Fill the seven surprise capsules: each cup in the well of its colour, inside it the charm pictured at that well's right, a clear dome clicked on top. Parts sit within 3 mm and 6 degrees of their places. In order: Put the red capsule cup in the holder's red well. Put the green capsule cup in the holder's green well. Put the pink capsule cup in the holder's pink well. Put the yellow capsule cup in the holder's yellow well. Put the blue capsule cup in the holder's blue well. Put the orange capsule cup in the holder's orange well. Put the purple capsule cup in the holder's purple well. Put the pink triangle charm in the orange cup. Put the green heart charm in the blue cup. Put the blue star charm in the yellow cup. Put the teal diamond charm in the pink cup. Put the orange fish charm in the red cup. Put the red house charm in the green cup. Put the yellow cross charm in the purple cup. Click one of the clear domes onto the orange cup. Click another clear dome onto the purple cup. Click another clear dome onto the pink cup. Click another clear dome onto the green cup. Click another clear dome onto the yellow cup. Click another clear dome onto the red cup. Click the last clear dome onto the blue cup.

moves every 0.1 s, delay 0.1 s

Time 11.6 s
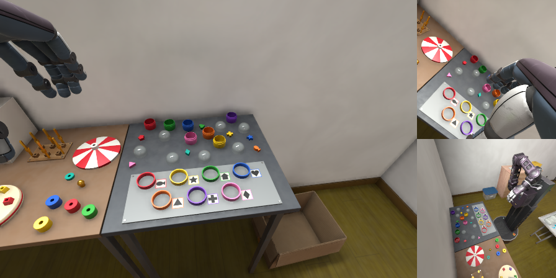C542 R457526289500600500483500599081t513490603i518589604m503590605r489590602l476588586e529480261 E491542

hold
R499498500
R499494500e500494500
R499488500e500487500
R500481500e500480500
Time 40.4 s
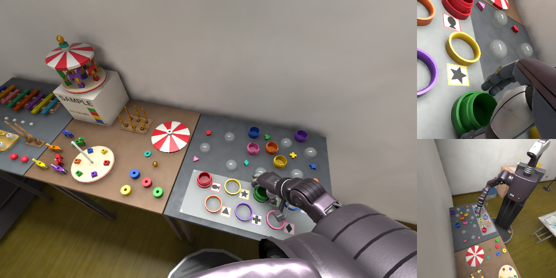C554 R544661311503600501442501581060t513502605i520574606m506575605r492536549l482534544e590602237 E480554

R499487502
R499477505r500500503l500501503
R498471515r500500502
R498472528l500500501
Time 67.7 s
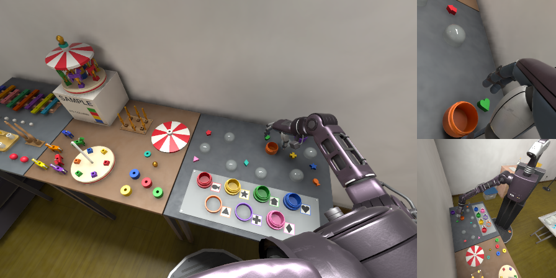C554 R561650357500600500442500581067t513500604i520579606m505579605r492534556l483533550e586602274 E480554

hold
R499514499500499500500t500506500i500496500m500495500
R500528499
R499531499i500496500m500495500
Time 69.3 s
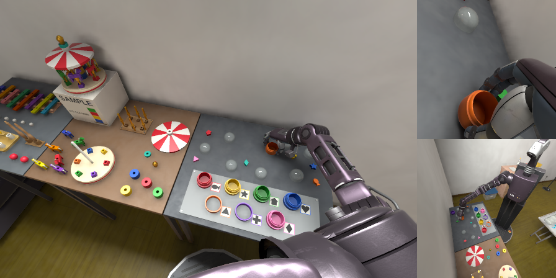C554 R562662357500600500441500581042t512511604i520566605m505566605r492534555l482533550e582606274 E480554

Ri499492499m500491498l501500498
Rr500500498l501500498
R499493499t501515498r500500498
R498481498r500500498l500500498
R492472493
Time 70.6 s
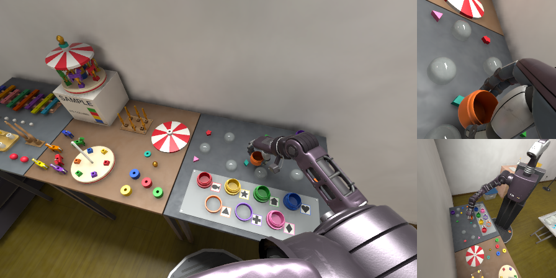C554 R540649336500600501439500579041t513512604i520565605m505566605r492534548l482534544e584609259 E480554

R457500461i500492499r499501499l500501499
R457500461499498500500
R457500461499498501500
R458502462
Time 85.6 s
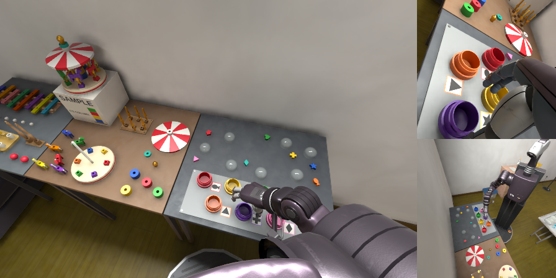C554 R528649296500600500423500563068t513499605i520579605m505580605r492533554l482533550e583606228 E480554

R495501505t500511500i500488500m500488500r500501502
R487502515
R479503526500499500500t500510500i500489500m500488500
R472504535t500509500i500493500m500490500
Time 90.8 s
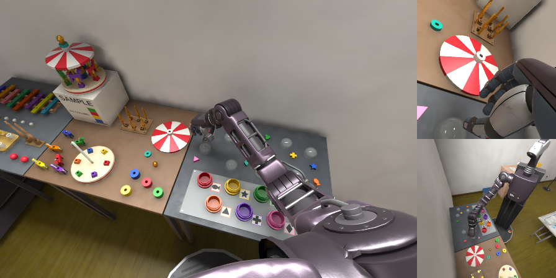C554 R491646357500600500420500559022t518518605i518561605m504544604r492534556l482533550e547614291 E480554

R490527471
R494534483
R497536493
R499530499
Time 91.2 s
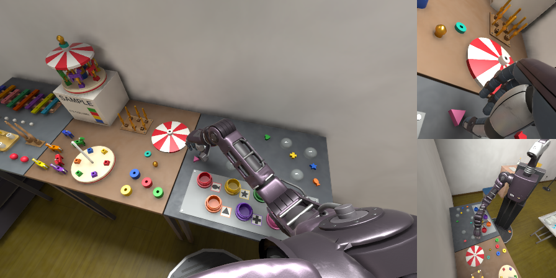C554 R488655347500600500420500560022t518518605i518561605m504544604r492534556l482533550e547619282 E480554

R499522500
R500512500
hold
hold
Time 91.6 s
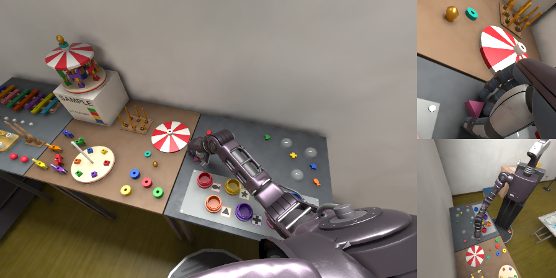C554 R488665347500600500420500560022t518518605i518561605m504544604r492534556l482533550e546620281 E480554

hold
Rt500511500i500492501
R499500499
Ri500490500
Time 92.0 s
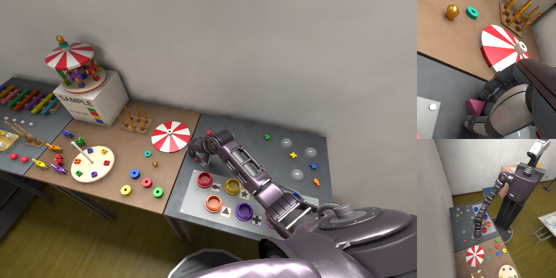C554 R488665347500600500420500560015t518523605i518557606m504544604r492534556l482533550e546620281 E480554

Ri500494499
Rt499505499i500492497
Rt499507498
Rt499510498
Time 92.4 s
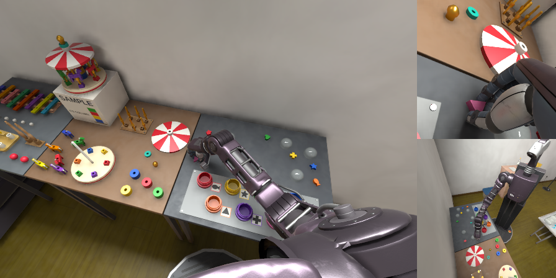C554 R488665347500600500420500560009t518526605i518552606m504544604r492534556l482533550e546620280 E480554

Rt499512497
Rt500513496
Rt501513495
hold
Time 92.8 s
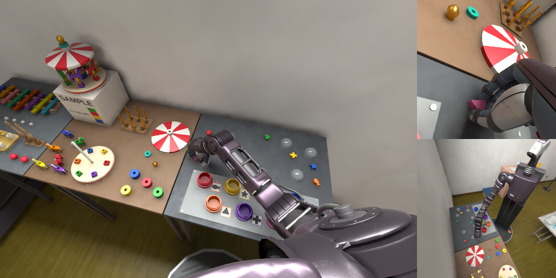C554 R488665347500600500420500560007t516530605i518554606m504544604r492534556l482533550e546620280 E480554

hold
hold
R500487498
R501474495500501500500
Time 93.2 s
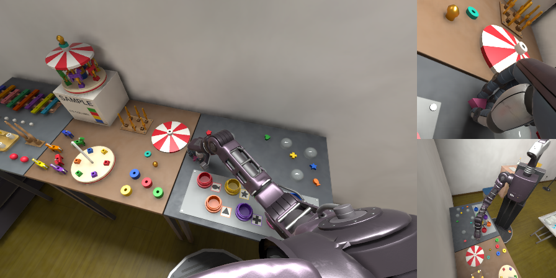C554 R488665347500600500420500560006t516531604i518555606m504544604r492534556l482533550e546620280 E480554

R505466486500503500500
R509468475500505500500
R514477462500506500500
R517488453500507500500
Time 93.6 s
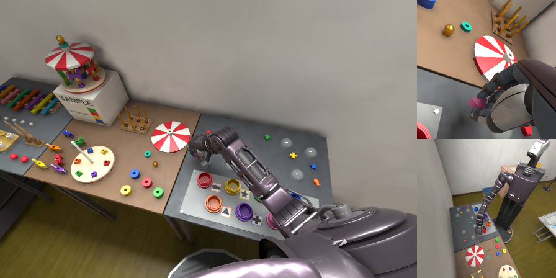C554 R490653340500600501423499564006t516532604i518555606m504544604r492534556l482533550e550620277 E480554

R519496447499507500500
R520499446499507500500
R519501447499506500500
R518502448500506500500
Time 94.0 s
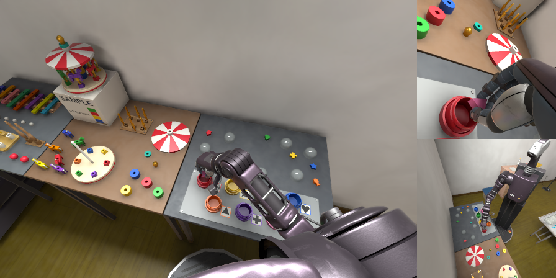C554 R498651320499600500429499571006t516532604i518555606m504544604r492534556l482533550e559622261 E480554

R517503453500505499500
R515506460500505499500
R509512474
R503517488
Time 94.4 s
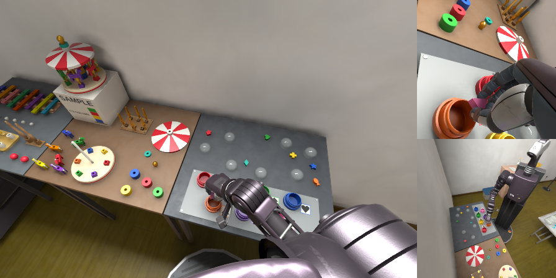C554 R504652303500600501435499576006t516532604i518555606m504544604r492534556l482533550e566620242 E480554

R500514497499500500500
hold
hold
hold
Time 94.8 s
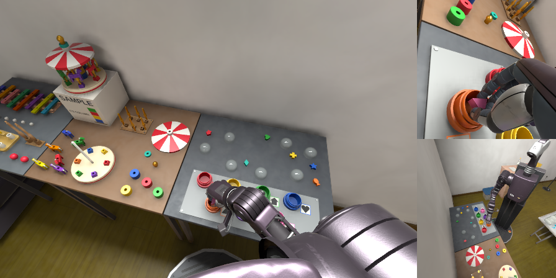C554 R505657302500600500435500576006t516532604i518555606m504544604r492534556l482533550e567619237 E480554

hold
hold
hold
R498500501
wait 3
Rt505493500i500506500
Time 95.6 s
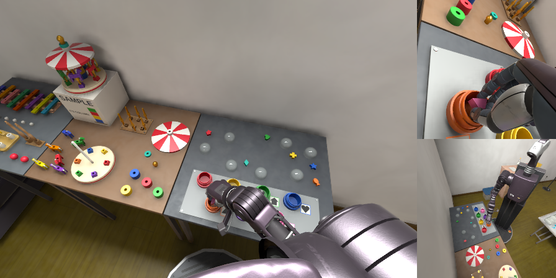C554 R505657302500600500435500576006t516532604i518555606m504544604r492534556l482533550e567619237 E480554

Rt508481499i500510500
Rt511481498i500510500
Rt508483499i500511500
Rt501489500i500505501
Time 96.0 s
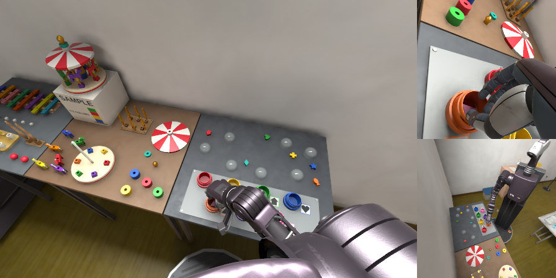C554 R505657302500600500435500576020t523520603i518562606m504544604r492534556l482533550e567619237 E480554

Rt494501501i501498500
Rt493507502i501496501m500499499
Rt495508501
Rt498506500
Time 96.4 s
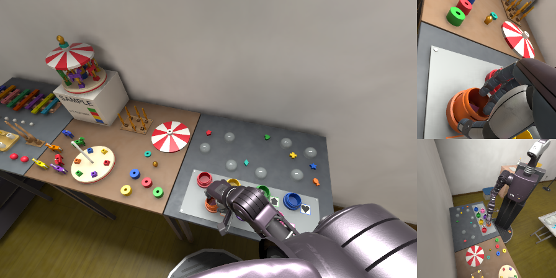C554 R505657302500600500435500576027t522514603i519563606m504544604r492534556l482533550e567619237 E480554

Rt499503500
hold
hold
hold
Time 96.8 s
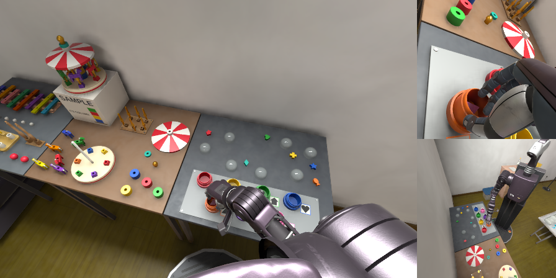C554 R505657302500600500435500576020t520520604i519562607m504543603r492534556l482533550e567619237 E480554

R499492500t493497501i501500499m502518502
R499484500
R499480500i501500498
R499483500i500500499
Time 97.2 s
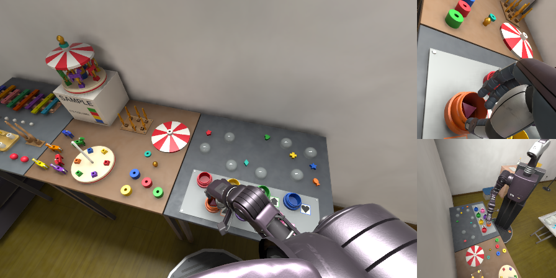C554 R505654302500600500435500576029t514518605i520561606m505557605r492534556l482533550e567619238 E480554

R499489500
hold
hold
hold
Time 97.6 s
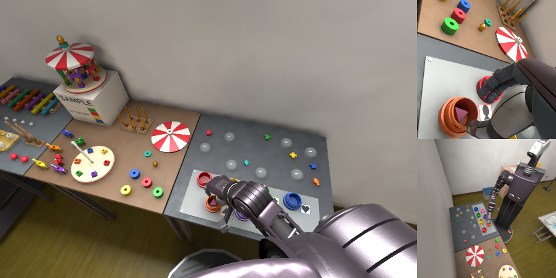C554 R505649302500600500435500576032t513517605i520561605m506561605r492534556l482533550e567619239 E480554

Ri500502501
Rt500494501i499508502m499492495
Rt500484501i496518501m499479481
Rt500477499i496523498m499478468
Rt500479497i495518496m499485466
Ri496511497m500495477
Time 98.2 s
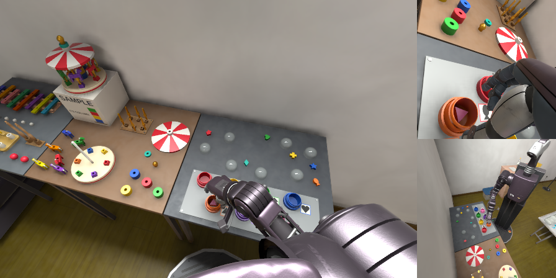C554 R505649302500600500435500576045t513502606i518578607m505542586r492534556l482533550e567619239 E480554

Ri497504499m501498492
Rm501500496
hold
hold
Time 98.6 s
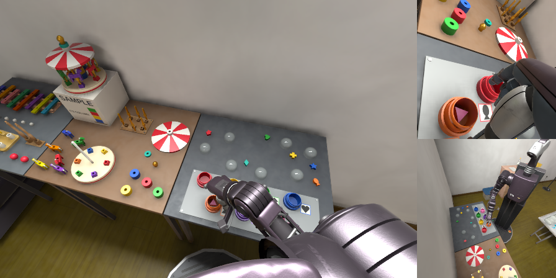C554 R505649302500600500435500576060t512490603i513589604m505536564r492534556l482533550e567619239 E480554

R508501510t500517501i499489501
R516502521
R525503533t500514501i500487501
R530503540t500513500i500488500
